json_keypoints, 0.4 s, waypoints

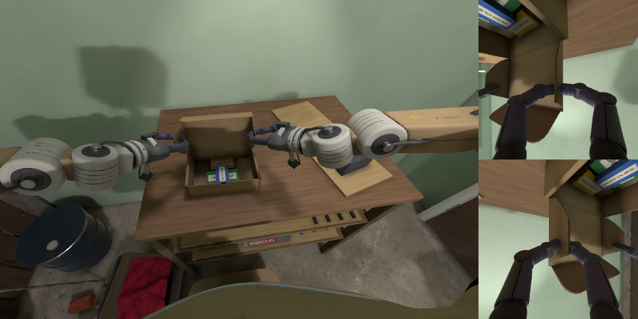R 487 -118 174, 76 46 -47, -52 85 0, 0, tips 0 -4 144, 0 9 147. L 504 101 167, 74 -48 -47, 54 84 0, 0, tips 0 9 129, 0 -5 131. Base. Head -9 50. Camera 95 -11 541, 63 -9 -77, -15 -99 0
{"right": {"points": [396.6, -173.4, 229.9, 492.4, -126.8, 173.8, 482.0, -109.7, 173.8], "thumb": [0.0, -3.6, 143.6], "index": [0.0, 9.2, 146.6]}, "left": {"points": [414.9, 159.2, 223.3, 509.4, 109.8, 167.4, 498.6, 93.0, 167.4], "thumb": [0.0, 9.4, 129.3], "index": [0.0, -5.2, 130.9]}, "base": [0.0, 0.0, 0.000], "head": [-0.149, 0.881]}

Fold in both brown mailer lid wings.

{"right": {"points": [382.3, -150.1, 221.9, 481.6, -110.4, 166.5, 472.5, -92.7, 166.5], "thumb": [0.0, 24.9, 124.0], "index": [0.0, -34.2, 111.2]}, "left": {"points": [400.1, 133.8, 214.9, 498.2, 91.6, 159.2, 488.5, 74.0, 159.1], "thumb": [0.0, -8.9, 115.8], "index": [0.0, 23.0, 105.1]}, "base": [0.0, -0.1, 0.000], "head": [-0.146, 0.880]}
